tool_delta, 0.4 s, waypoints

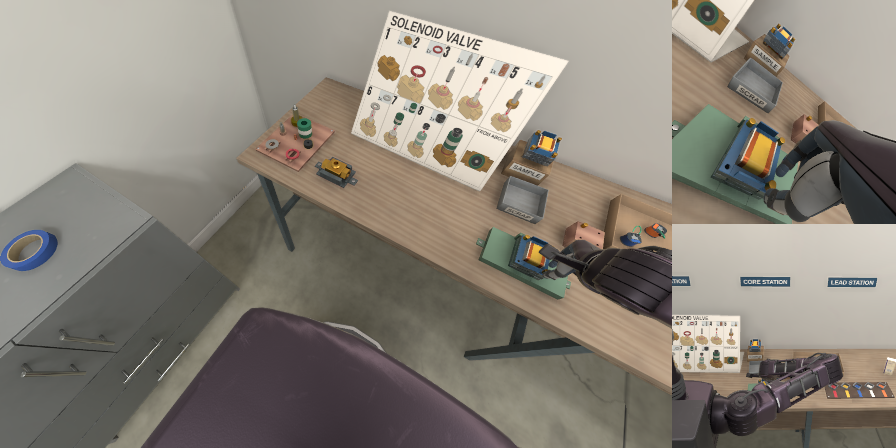R 416 469 168, 0 100 0, 69 0 72, 6, tips 13 25 104, 13 53 105, 5 35 61, -9 34 53, -18 33 49. Base. Camera 1235, 0 87 50, 100 0 0

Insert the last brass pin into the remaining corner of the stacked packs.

R500500495500500500501t500500500i500500500m500501501r500500502l500500501 B500500500
